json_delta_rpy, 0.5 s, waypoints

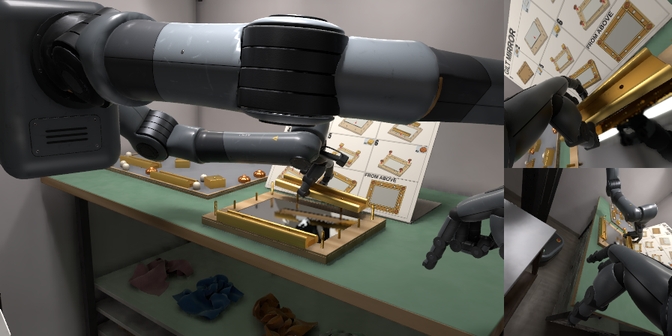R 456 -526 103, -1 1 -100, -10 100 1, 71, tips 17 -13 122, 29 105 124, 6 43 75, -13 40 67. L 617 -1 51, -9 33 -94, -90 -42 -6, 24, tips 17 -19 108, 26 -73 109, 6 -45 63, -14 -43 56. Base. Camera -112 -860 393, 53 81 -25, 84 -55 1

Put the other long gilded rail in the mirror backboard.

{"right": {"position": {"x": -0.2, "y": 0.2, "z": 0.2}, "thumb": {"thumb_x": 0.1, "thumb_y": 0.2, "thumb_z": 0.1}, "index": {"index_x": -0.2, "index_y": -0.4, "index_z": 0.0}, "middle": {"middle_x": 0.0, "middle_y": 0.0, "middle_z": -0.1}, "ring": {"ring_x": 0.0, "ring_y": 0.0, "ring_z": -0.1}}, "left": {"position": {"x": 2.8, "y": 1.6, "z": -2.0}, "rotation": {"roll": -3.5, "pitch": -2.0, "yaw": 0.5}, "grip": 0.10, "thumb": {"thumb_x": 1.8, "thumb_y": -9.2, "thumb_z": -2.2}, "index": {"index_x": -1.0, "index_y": 8.9, "index_z": -2.9}, "middle": {"middle_x": 0.0, "middle_y": 0.5, "middle_z": 0.4}, "ring": {"ring_x": 0.1, "ring_y": 0.1, "ring_z": 0.3}}}
